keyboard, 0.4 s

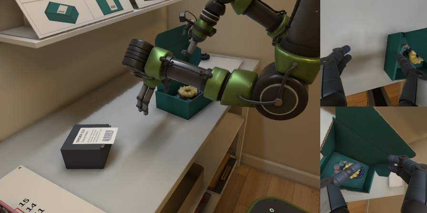R 79 277 904, -42 65 64, 23 -60 76, 55, tips 0 -37 135, 12 36 136, -12 36 136. L -34 415 750, -7 94 32, 64 -20 74, 105, tips 0 62 145, 12 -60 147, -12 -60 147. Base. Camera 1289, -2 51 86, 100 4 0

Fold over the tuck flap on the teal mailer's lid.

R> a10 r27 w9 i11 q12 l5
